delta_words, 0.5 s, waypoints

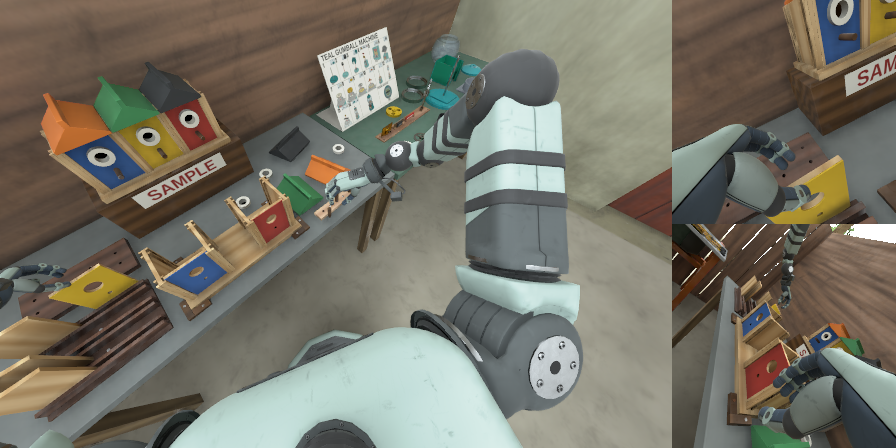R 7 505 391, -34 94 -5, -93 -34 -14, 24, tips 13 21 104, 18 58 106, 3 58 105, -10 58 102. L -657 523 172, 29 89 35, 76 1 -65, 28, tips 13 -19 105, 20 -60 105, 5 -60 105, -9 -34 55. Base. Camera 1468, 0 85 53, 100 0 0

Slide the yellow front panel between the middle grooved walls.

R right 0 open 1t500499500i500500500m500500500 L right 2 down 34 away 1 tipnear 1 cw 1 tipright 1 open 1t500500499i500500500m500499500r500500500 B500500500
